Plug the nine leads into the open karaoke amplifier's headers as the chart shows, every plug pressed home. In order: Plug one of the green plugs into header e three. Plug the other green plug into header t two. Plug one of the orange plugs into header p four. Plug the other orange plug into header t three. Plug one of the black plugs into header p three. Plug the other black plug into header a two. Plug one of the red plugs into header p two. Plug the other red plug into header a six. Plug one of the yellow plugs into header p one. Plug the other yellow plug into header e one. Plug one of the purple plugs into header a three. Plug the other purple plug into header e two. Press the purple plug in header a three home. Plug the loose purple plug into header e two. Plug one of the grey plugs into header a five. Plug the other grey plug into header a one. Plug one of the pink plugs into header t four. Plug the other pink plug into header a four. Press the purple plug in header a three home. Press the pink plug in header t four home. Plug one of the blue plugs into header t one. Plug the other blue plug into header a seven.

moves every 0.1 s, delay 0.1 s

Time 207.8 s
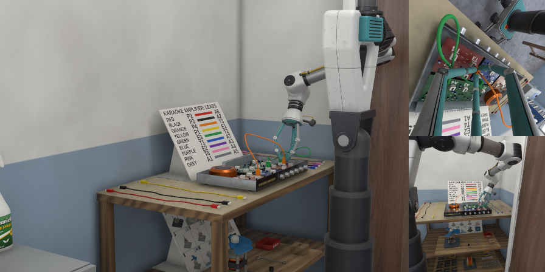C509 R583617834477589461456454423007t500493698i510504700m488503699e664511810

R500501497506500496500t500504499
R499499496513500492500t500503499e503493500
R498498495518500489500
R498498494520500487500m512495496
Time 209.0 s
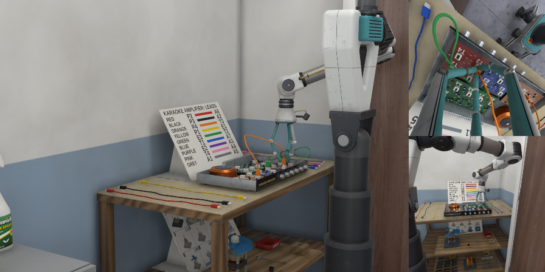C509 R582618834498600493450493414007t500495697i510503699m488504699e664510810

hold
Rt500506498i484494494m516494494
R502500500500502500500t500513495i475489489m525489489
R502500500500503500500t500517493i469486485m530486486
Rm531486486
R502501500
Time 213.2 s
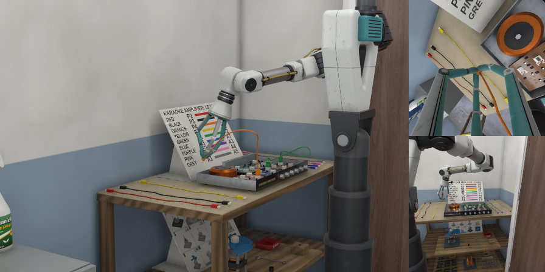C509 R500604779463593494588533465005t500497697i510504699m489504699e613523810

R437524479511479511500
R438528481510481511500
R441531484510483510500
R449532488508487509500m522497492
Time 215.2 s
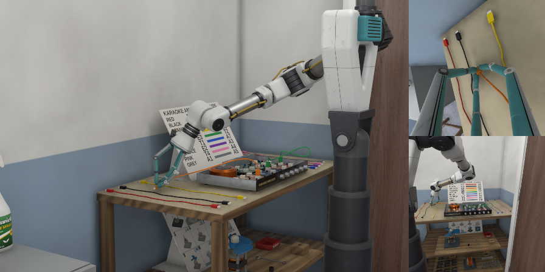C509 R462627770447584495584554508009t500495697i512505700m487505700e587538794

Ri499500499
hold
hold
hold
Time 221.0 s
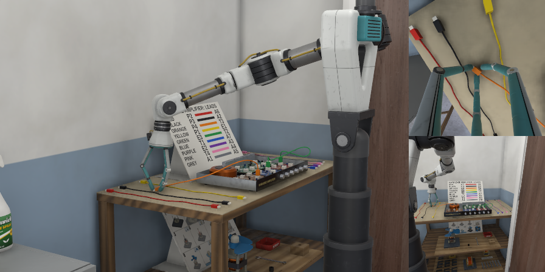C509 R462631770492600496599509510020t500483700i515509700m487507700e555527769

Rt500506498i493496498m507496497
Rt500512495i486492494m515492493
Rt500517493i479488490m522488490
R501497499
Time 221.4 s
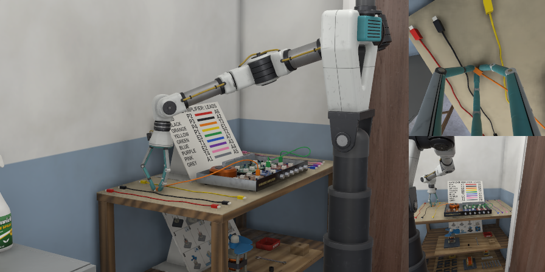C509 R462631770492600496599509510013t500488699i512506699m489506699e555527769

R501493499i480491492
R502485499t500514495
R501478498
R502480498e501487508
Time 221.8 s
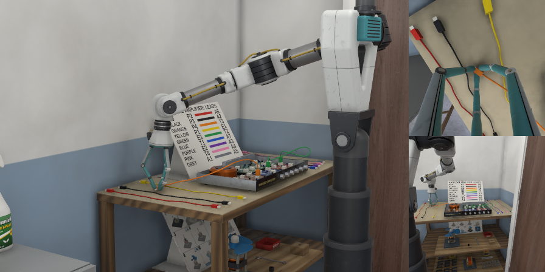C509 R462630770492600496599509510011t500489698i511505698m490505699e556526770

hold
hold
R501497498t500513495i479491491
R501498498499500500500
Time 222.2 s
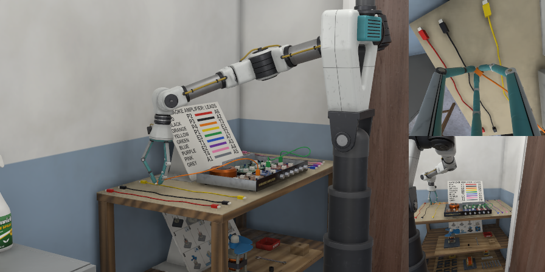C509 R462625770492600496599509510010t500489698i511505698m490505699e556522773

R501498499
Ri479492492m522490491
hold
R500501498t500511496i482493493m519492492
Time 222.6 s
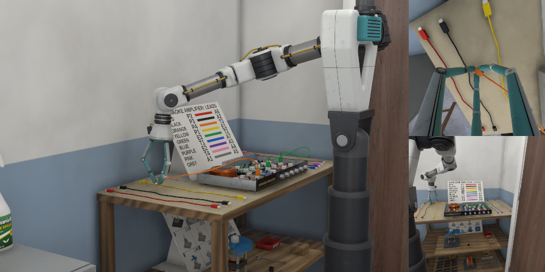C509 R462625770492600495599509510010t500490698i511506698m489505699e556522773

R500508498t500509497i483494494m518493493
R500514498t500508497i484495494m517493493
R500515498t500508498m516494494
R500512499t500505499i491497497m510496497
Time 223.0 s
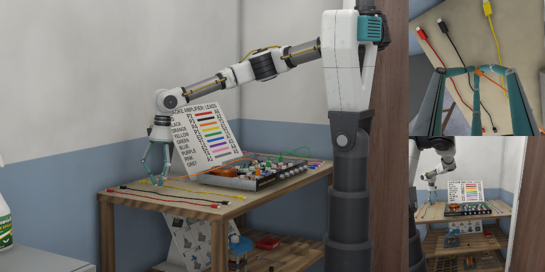C509 R462627770492600495599509510011t500490698i511506699m489505699e556524772

Rt500501500i498499500m502499500
R500501499t500499500i501500500m499500500
R500494498t500498500i501500500m499501500
R500489501502500502500t500501499i499499499m501500499
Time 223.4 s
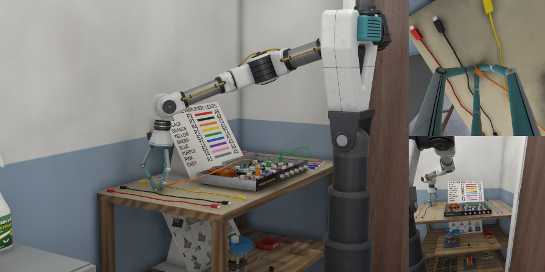C509 R462630770492600495599509510013t500489699i512507699m488506700e555526770

R500486506504500508500t500500499i499500499m501500499
R501487509504500511500t500497500i501501500m499501500
R502491508503500509500i502502500m498501500
hold
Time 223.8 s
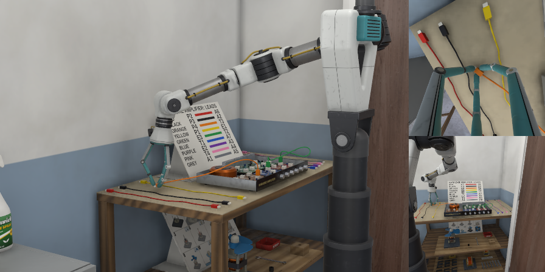C509 R461627772486599499598514511015t500488698i513507699m487506699e559524776

Rm499501500
Rt500498501m499501500
Rt500497501m499501500
Rm499501500
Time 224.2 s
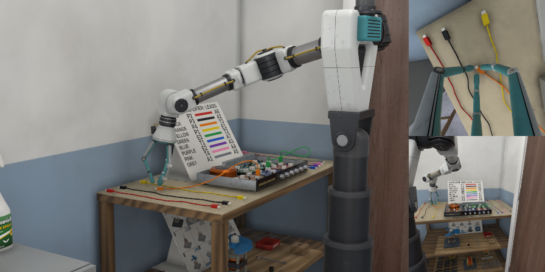C509 R461626773482598500598518511020t500485698i515508699m485508699e561523779

Ri501500500
hold
hold
R506502499500506500500
R510505500499510501500
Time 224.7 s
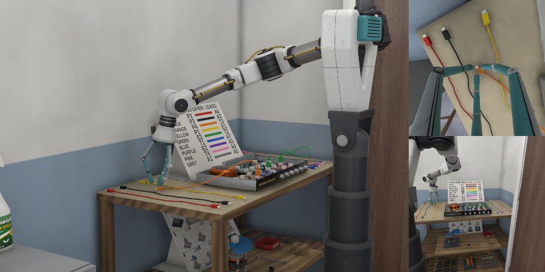C509 R461626773482598500598518511023t500483699i515508699m484509699e561523779

R510509500499510501500
R506511500
R502510499
R500508499e497503495
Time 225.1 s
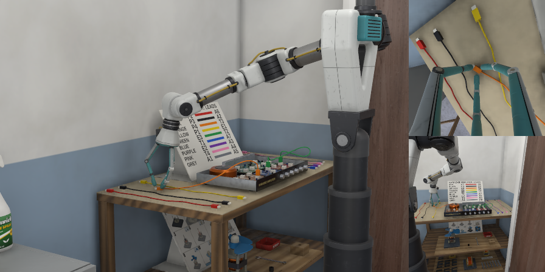C509 R464629773481598500598519501023t500483699i515508699m484509699e564525781

hold
hold
hold
hold
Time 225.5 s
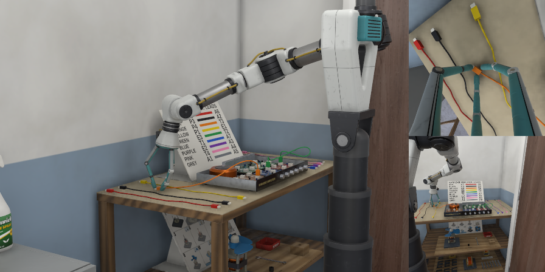C509 R464631773481598500598519501023t500483699i515508699m484508699e563525780

R500500499499500498500t500499501m500501501
R500500500498500497500
hold
hold
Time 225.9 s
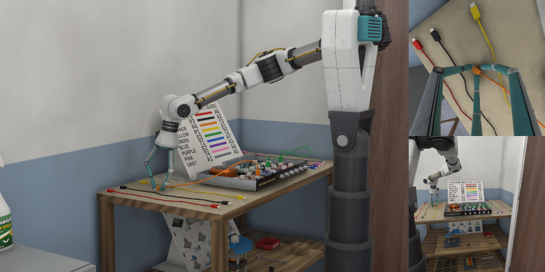C509 R463631773483598499598517501023t500481700i515508699m484508699e562525780

hold
hold
Rt500501499
Rt500505499i498499500m503499500
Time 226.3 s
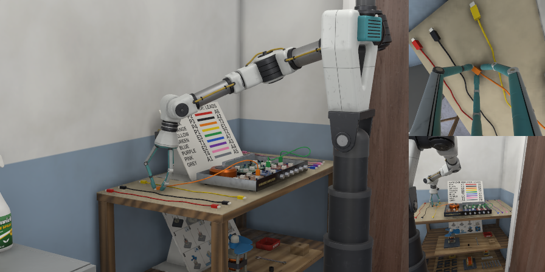C509 R463631773483599498599517501024t500481700i515508699m484508699e562525779

Rt500506500i497499501m505498500
Ri497499501
Rt500500499i496498500m504498500
Rt500505498i495497498m505497498
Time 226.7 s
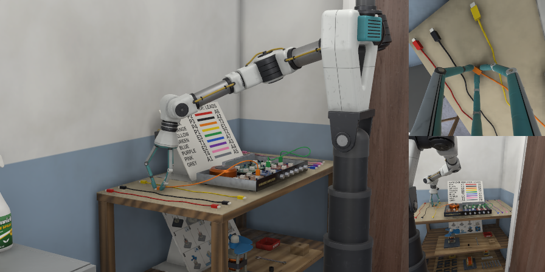C509 R463631773483599498599517501017t500485700i513508700m488507700e562525779

Rt500511496i488493495m512493495
Rt500517494i481490491m519489491
Rt500517494i482490492
R502499498m519490492
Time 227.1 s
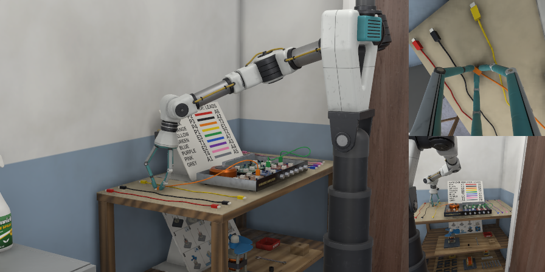C509 R463631773483599498599517501012t500487698i511505698m489505699e562525779

R502497498t500513496i482492493
R502494498i482491493
R502485498
R502479498
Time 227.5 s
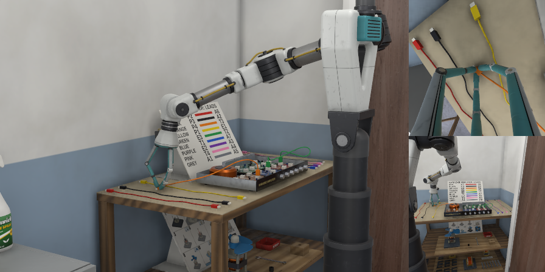C509 R464630773483599498599517500008t500492697i511504698m489504698e562525779

R501481499t500504499i487496496m513495495
R501489499
hold
hold
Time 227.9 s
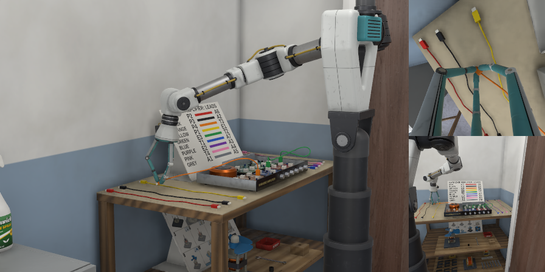C509 R464625773483599498599517501009t500492697i511504698m489504698e563522782

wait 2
R500504498t500504499i488497496m512496496
R500509498t500503500i489498497m510497497
R500513498t500502500i491498497m509498497
R500512499t500501500i491498497
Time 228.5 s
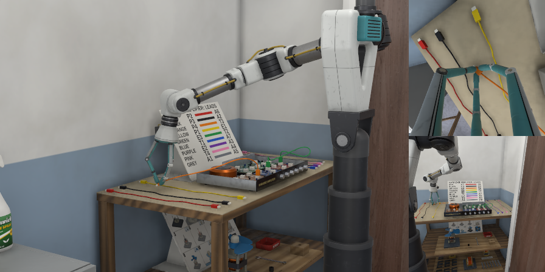C509 R464627773483599498599517501009t500492698i511505699m489505699e563523781

R500509499m509498497
Rt500500499i494499498m506499498
Rt500501500i498500499m502499499
R501500499t500499500i501500500m499500500
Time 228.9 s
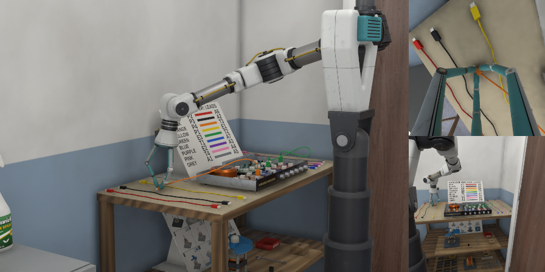C509 R464630773483599498599517501010t500492697i512506699m489505699e562525779

Ri501500500
Rt500497500i501501500m499501500
Ri502501500m498501500
Rt500493501i504503500m496503500
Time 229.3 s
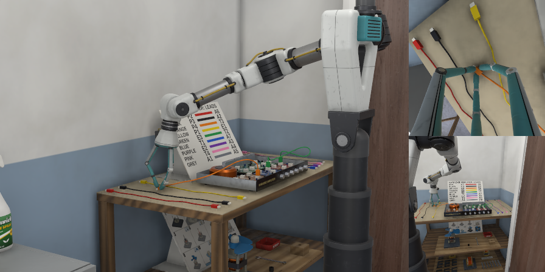C509 R464630773483599498599517501014t500490697i513506699m487506699e562525779

Rt500492501m497503500
Rt500494501
Rt500497501
R501497498i500501501m500501500
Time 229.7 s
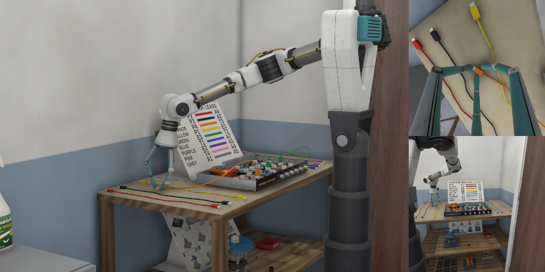C509 R464630773483599498599517501025t500482699i517509699m483509699e562525779

R502493498
R502489498t500501500i498500500m501500500
R502490499t500503499i495498498m505498499
R502493499t500501500i499499500m501500500
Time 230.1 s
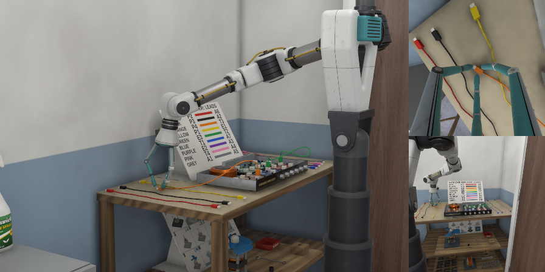C509 R464628773483599498599517501024t500482699i516509699m484509699e563525780

Rt500503499i496497499m504498499
Rt500499501i502501501m498501501
hold
hold
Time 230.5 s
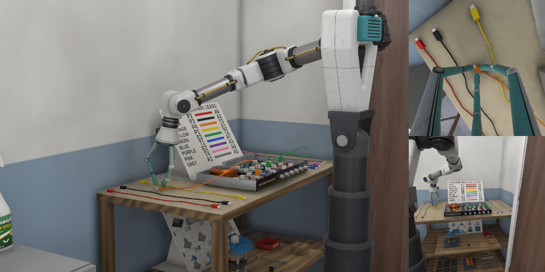C509 R464627773483599498599517501020t500483699i514508699m486508699e563524781

hold
R502499498501501500500
R504500498501502501500
R504504498
R503507498
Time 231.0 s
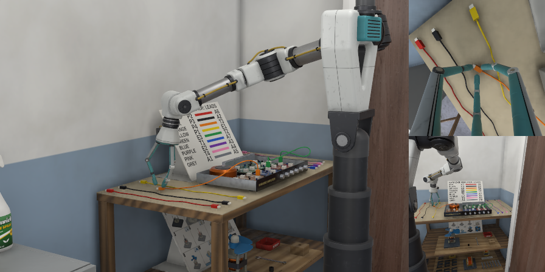C509 R465628773483599499599517500023t500482700i516509699m485509700e563524781

R501509498
R500507498
R500504499
hold
